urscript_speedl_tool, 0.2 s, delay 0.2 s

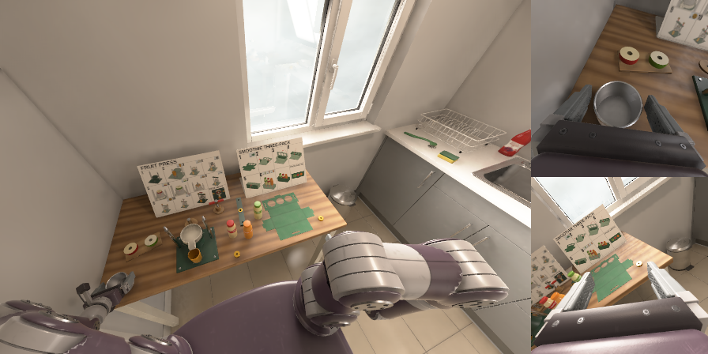R 290 654 309, -8 29 95, 96 29 -1, 94. L -605 815 210, -32 59 74, 92 0 39, 94. Base. Camera 870, 0 71 71, 100 0 0

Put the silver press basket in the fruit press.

speedl(in_tool([0.000, 0.000, 0.000, 0.00, 0.00, 0.00]), a=5) # right
rq_move(0) # right
speedl(in_tool([0.000, 0.000, 0.000, 0.00, 0.00, 0.00]), a=5) # left
rq_move(0) # left
set_base([0.000, 0.000, 0.00])
